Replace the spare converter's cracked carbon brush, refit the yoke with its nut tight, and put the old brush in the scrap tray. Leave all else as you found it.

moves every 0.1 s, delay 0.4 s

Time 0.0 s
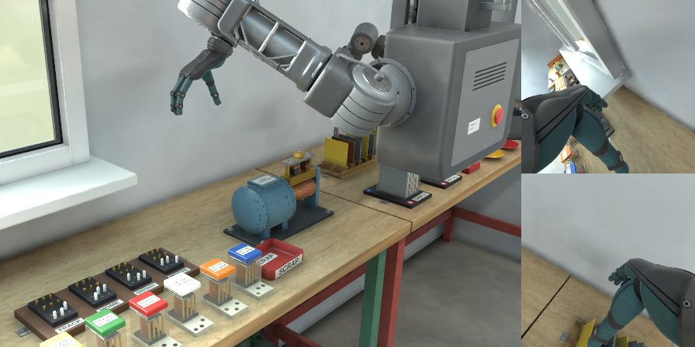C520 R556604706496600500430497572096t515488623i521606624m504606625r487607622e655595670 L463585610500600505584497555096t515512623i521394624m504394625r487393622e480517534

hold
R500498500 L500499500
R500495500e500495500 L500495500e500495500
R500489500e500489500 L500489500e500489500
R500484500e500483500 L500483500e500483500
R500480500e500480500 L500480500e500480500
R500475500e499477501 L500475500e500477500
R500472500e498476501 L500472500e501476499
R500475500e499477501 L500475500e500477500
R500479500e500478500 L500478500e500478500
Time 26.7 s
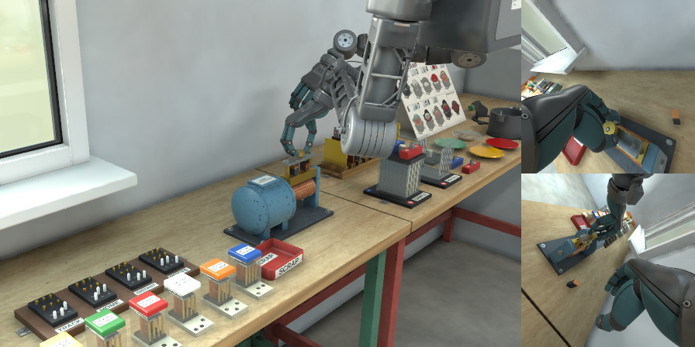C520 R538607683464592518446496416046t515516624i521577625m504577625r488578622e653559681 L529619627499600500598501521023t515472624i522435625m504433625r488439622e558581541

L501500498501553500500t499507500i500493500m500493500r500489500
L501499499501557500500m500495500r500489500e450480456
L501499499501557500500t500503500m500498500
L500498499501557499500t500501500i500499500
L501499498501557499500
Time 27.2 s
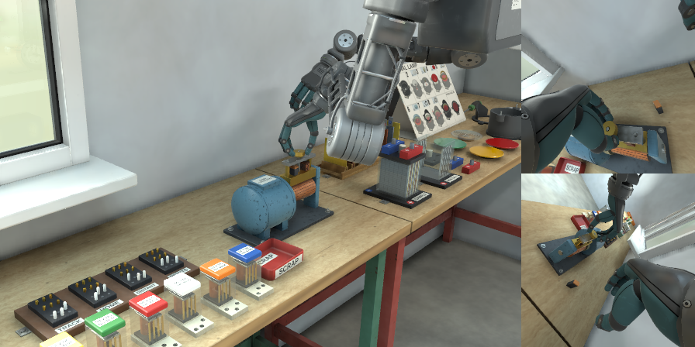C520 R538607683464592518446496416046t515516624i521577625m504577625r488578622e653559681 L529620627500600500597500475029t516475624i521432625m504430625r488436622e550580532

L500498499501558499500e444458489
L499499499501555499500
L497498500501549499500
L498499500502545499500
L499499500501545499500e468468524
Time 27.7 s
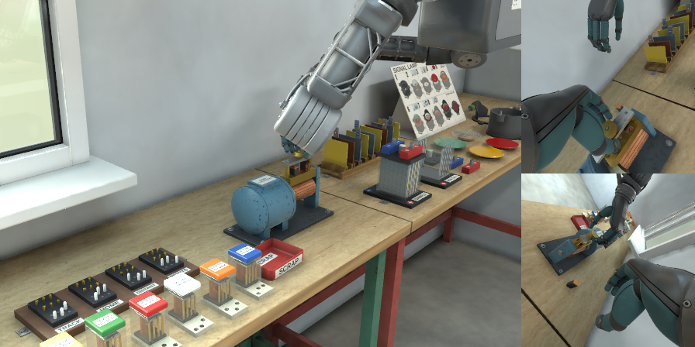C520 R538607683464592518446496416046t515516624i521577625m504577625r488578622e653559681 L530620626499600499531499405038t515479624i521427626m504427625r488427622e524567514

L498500500501545499500e471469532
L496499501500546499500e478476537
L498499501500548499500e490489538
L499499501501550499500
L499500502501553499500
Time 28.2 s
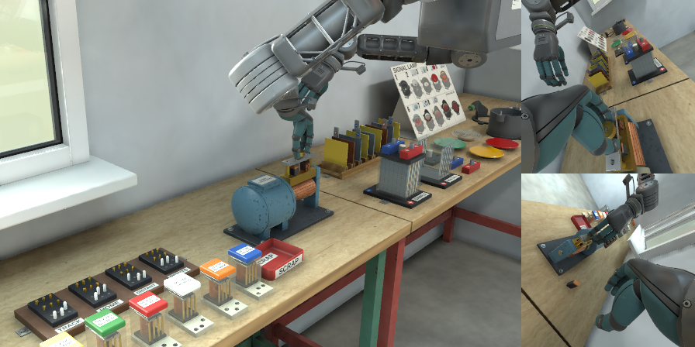C520 R538607683464592518446496416046t515516624i521577625m504577625r488578622e653559681 L530620625499600500448499414038t515479624i521427626m504427625r488427622e504550519

L499500502501555500500
L499500502501557500500e507495555
L499500502500557501500
L499500502500557501500e511489553
L499500502500552501500
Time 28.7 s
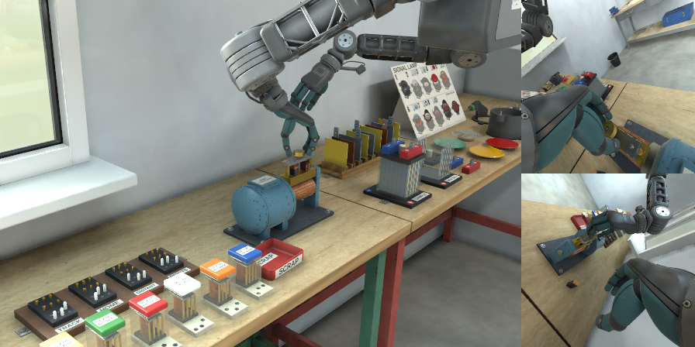C520 R538607683464592518446496416046t515516624i521577625m504577625r488578622e653559681 L528620625500600500401500484038t515479624i521427626m504427625r488426622e499544538

L498500501500533501500
L499500501500513501500
hold
hold
Lt500495500i500506500m500505500r500505500
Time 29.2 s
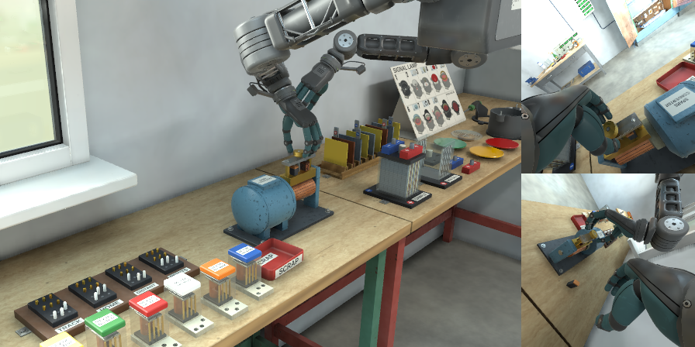C520 R538607683464592518446496416046t515516624i521577625m504577625r488578622e653559681 L528620626500600500430500571038t515479624i521427626m504427625r488426622e503541563

hold
L500500500500499500500t500495500i500506500m500505500r500505500
L500500500500498500500t500496500i500505500m500505500r500505500
L500500500500495500500t500496500
L500500500500489500500t500497499i500503499m500501499r500506500e496499494
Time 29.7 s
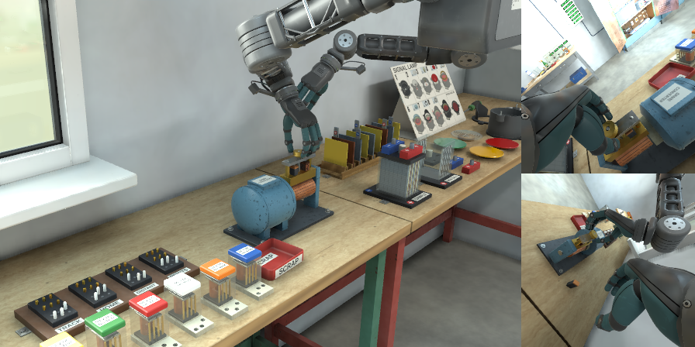C520 R538607683464592518446496416046t515516624i521577625m504577625r488578622e653559681 L528620626500600500433500574033t515477624i521429626m504429625r488429622e504540566

L500500499500474500500t501487496i500509497m500504498
L500500499500460500500t502478492i499513495m501506497
L501499498499449500500t502482494i499512496e488506457
L502499499499444499500t503479493i499513496m501508498
L502499499500441499500t504476491i499515495m500508497
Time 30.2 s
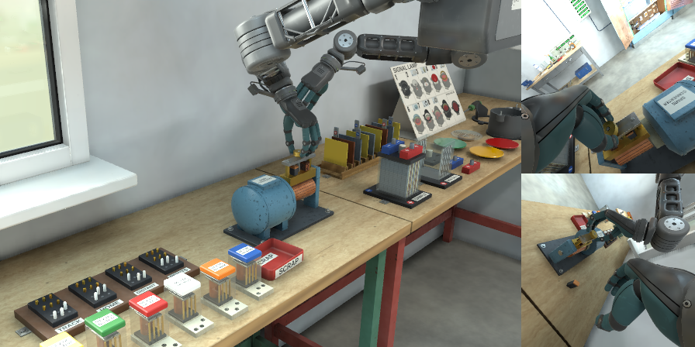C520 R538607683464592518446496416046t515516624i521577625m504577625r488578622e653559681 L528620626500600500425500566025t515473624i521434626m504432626r488436622e504540565

L502498499500441500500i499516495m500510497r500502500e492499446
L502498500500446500500t504477492i499515495m500509497
L501499500500451500500t504479493i499514496
L502499500500454500500t504482495i499512497m501508498
L502499500500456500500t503485496i498511497m501507498e511512467
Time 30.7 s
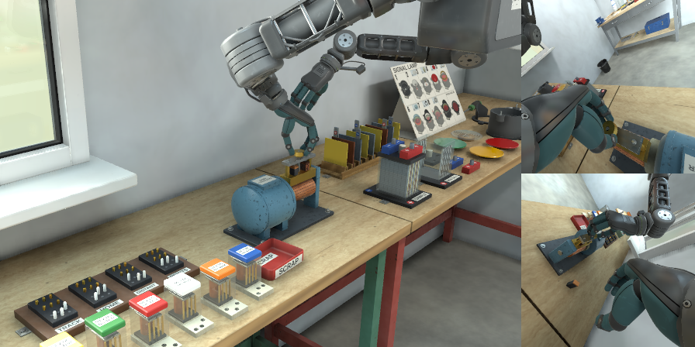C520 R538607683464592518446496416046t515516624i521577625m504577625r488578622e653559681 L529620625500600500402500478021t514470623i522435625m504433625r488438622e499543543

L503499501500457500500t503488497i499509497m501505498e524529466
L503499501500456500500t503490497i499508497e536541468
L501499501499455500500t503492498i499506498m500504498e539540475
L501499501499453500500
L501499501499448501500t504489497i499508498m500506498
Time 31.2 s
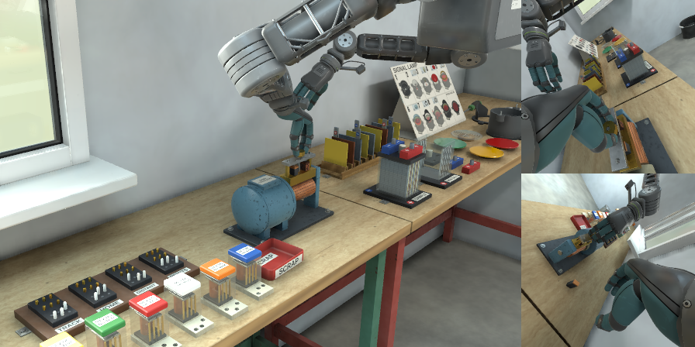C520 R537607683464592518446496416046t515516624i521577625m504577625r488578622e653559681 L529620625500600500451500413022t515471624i521435626m504433626r488440622e499543523

L500499502499443501500t504486496i499510497m500507498
L500499502499440501500t503485496i499511497
L500500502499440501500
L499500502499440501500
L499500501498440501500m501506498e551523546
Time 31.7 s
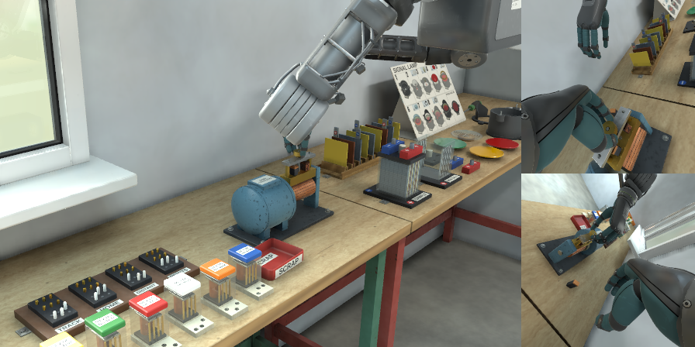C520 R538607683464592518446496416046t515516624i521577625m504577625r488578622e653559681 L530620626501600500542499409022t516471624i521434625m504433625r488440622e523567514

L499500501498440501500t502485496e541514552
L499500501498445501500t502486496i500509497m501505498
L500500500498466501500t501487496i500508498m501504499
L501500500498487500500i500507498
L501500500499498500500t502488497
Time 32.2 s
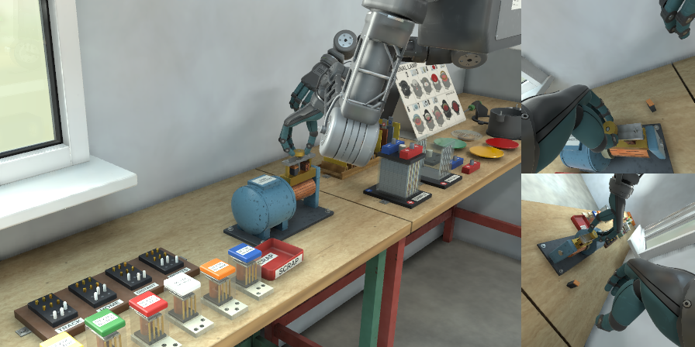C520 R538607683465592518446496416046t515516624i521577625m504577625r488578622e653559681 L529620627501600501598499480022t516472624i521435625m503434625r488440622e546579528

L501500500
L501500500500502500500t502491498i499506499m500504499
L501500500500510500500t501497500i500502500m500501500
L501500500500522500500t500501500i500499500m500499500r500499500e482498481
L501500499500538500500t500504500i500497500m500497500r500496500
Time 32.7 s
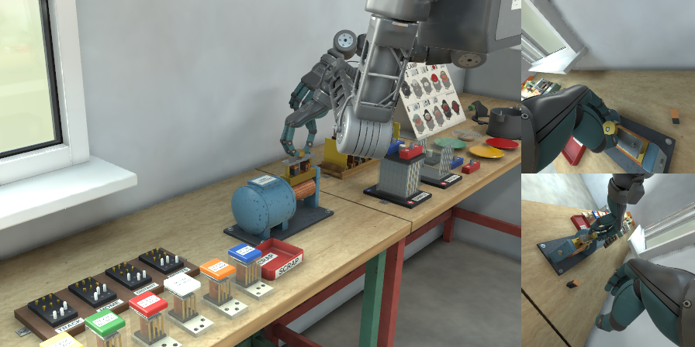C520 R538607683464592518446496416046t515516624i521577625m504577625r488578622e653559681 L529619627500600501598500521022t515472624i521435625m504433625r488440622e556581541

L501500499500550500500t499506500i500494500m500495500r500493500
L502500498501556500500t499507500i500493500m500494500r500489500e452482455
L501499498501557500500t499504500i500495500m500497500r500490500
L500498498501557500500t500502500
L501499498501557499500e447463474
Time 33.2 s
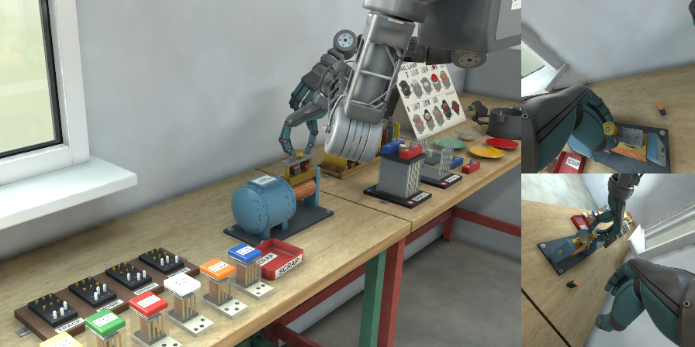C520 R538607683464592518446496416046t515516624i521577625m504577625r488578622e653559681 L529619627500600500598500482027t516474624i521433626m504431626r488438622e549580534

L500499498501556499500
L498499498501554499500
L498499499501550499500
L498499500501547499500
L498499500501544499500e470470520
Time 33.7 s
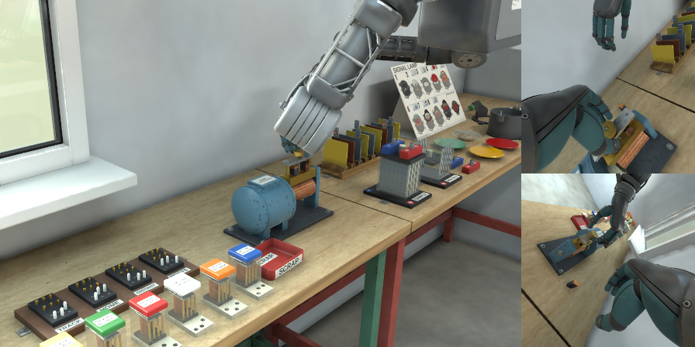C520 R538607683464592518446496416046t515516624i521577625m504577625r488578622e653559681 L530620626500600499529499404037t515479624i521427626m504427626r488427622e519563514

L497499500501543499500
L497500500501542500500
L499500501501546500500
L499500500500550500500
L498499501500554499500
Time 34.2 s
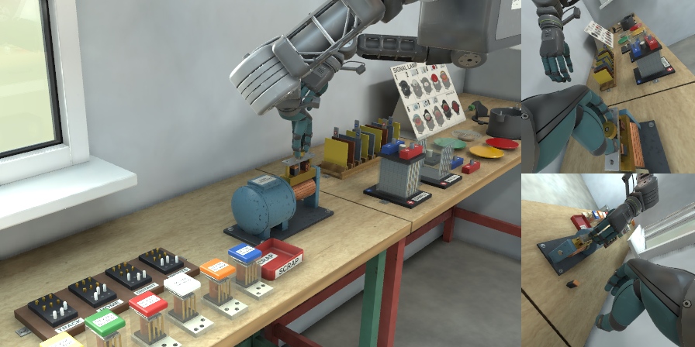C520 R538607683464592518446496416046t515516624i521577625m504577625r488578622e653559681 L530620625500600500457500410038t515479624i521427626m504427626r488427622e504550518

L498500501500556499500
L499500502501558500500
L499500502501558500500e507493555
L499501501500557501500
L499501501500557501500e509485551
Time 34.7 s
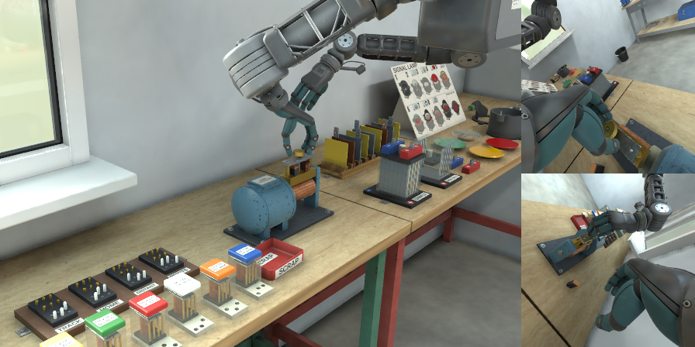C520 R538607683464592518446496416046t515516624i521577625m504577625r488578622e653559681 L529620625500600500403500474038t515479624i521427626m504427626r488427622e501547535

L499500501500544501500
L498499502500522501500
hold
hold
L500500500t500498500i500503500m500502500r500502500
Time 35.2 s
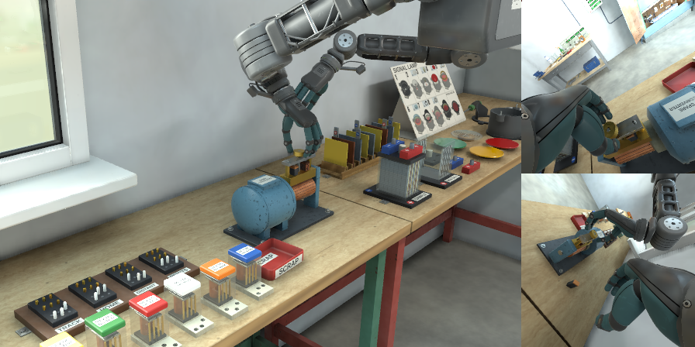C520 R538607683464592518446496416046t515516624i521577625m504577625r488578622e653559681 L528620626501600500426500567038t515479624i521427626m504427626r488427622e504543561

Lt500494500i500506500m500506500r500505500
Li500506500r500505500
Li500506500m500506500r500505500
L500501500500498500500t500496500r500504500
L500500500500495500500t500498499i500503499m500502499r500507500
L500500500500489500500t501487496i499508497m500504498
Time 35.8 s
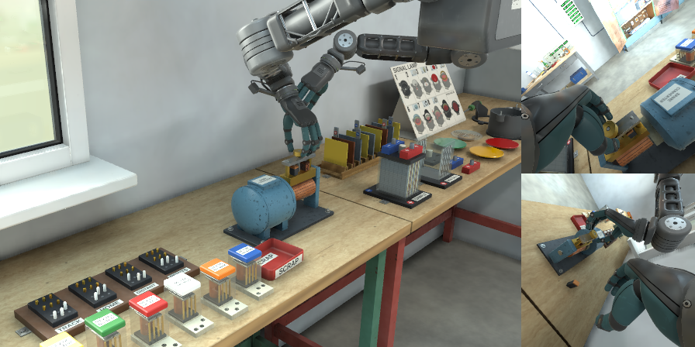C520 R538607683464592518446496416046t515516624i521577625m504577625r488578622e653559681 L528620626500600500433500574033t515478624i521429626m504429626r488429622e505542565

L500500499499474500500t502477493i499514496m500507497
L501500499499459500500t503476492i499514495m501508497
L501499499499449500500t503475491i499516495m501509497e488506456
L502499498500444500500m501510497r500502500
L502499499500441500500t503477492i499515495m500509497
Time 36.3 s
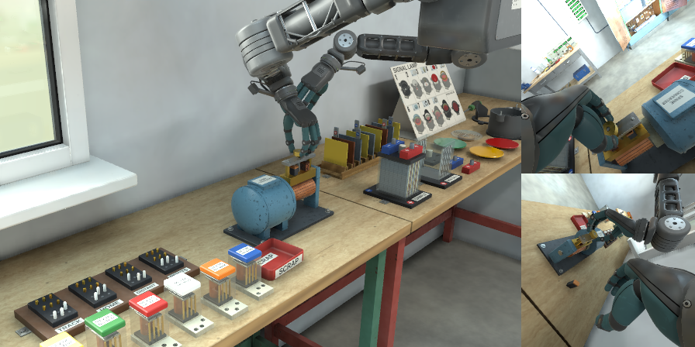C520 R538607683464592518446496416046t515516624i521577625m504577625r488578622e653559681 L528620626500600500428500569024t515473624i521434625m504433625r488437622e504542564

L502499499500441500500t503480493i499514496e494500445
L502499499500445499500t503483495i499512497m500507498
L502499500500449499500t502486496i500510497m501506498
L502499500500452500500t502489497i500509497m501505498e509509461
L502499500500454500500t502491498i500507498e520521463
